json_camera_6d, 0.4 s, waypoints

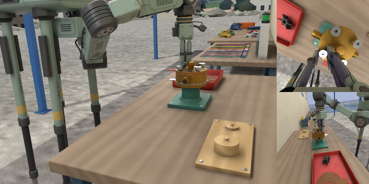R 186 -126 1045, 5 96 29, 4 28 -96, 23. Base. Camera 350, -5 -96 -29
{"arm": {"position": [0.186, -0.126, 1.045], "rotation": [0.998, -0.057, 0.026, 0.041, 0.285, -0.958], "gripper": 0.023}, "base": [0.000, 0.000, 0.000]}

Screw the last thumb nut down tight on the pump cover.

{"arm": {"position": [0.187, -0.126, 1.044], "rotation": [0.976, 0.018, -0.217, -0.212, 0.290, -0.933], "gripper": 0.012}, "base": [0.000, 0.000, 0.000]}
